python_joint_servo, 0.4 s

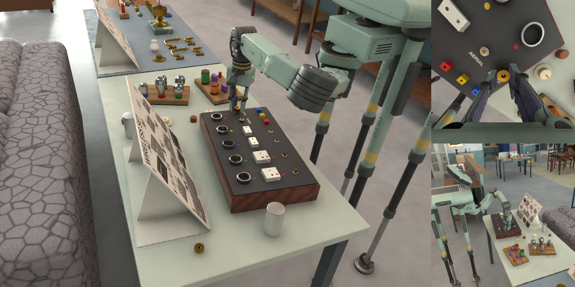R joints -46 107 74 137 68 88 -136, 504 -135 102, 1 1 -100, 69 -72 0, 23. Torso joints 615. Base. Camera 966 831 727, -29 -75 -60, -94 34 3
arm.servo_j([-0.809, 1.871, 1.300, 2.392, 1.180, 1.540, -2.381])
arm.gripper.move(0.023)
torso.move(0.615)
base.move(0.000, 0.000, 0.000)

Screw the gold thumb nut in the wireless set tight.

arm.servo_j([-0.797, 1.840, 1.291, 2.389, 1.195, 1.570, -2.187])
arm.gripper.move(0.011)
